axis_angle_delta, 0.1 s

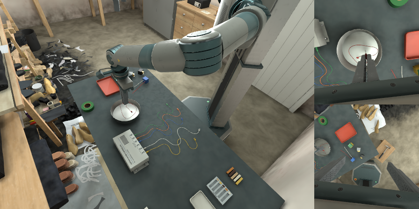R 655 95 1202, 0 0 -100, 0 -100 0, 128. L 593 434 867, -1 0 -100, 64 -77 -1, 5. Camera 419 971 1476, 1 -66 -75, -100 -8 5

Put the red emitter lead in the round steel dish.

right position: 0.0 0.0 0.0; rotation: 0.88 -0.48 -0.05 0.1
left position: 1.6 0.4 -3.2; rotation: -0.15 -0.99 0.02 0.5; gripper: 0.0
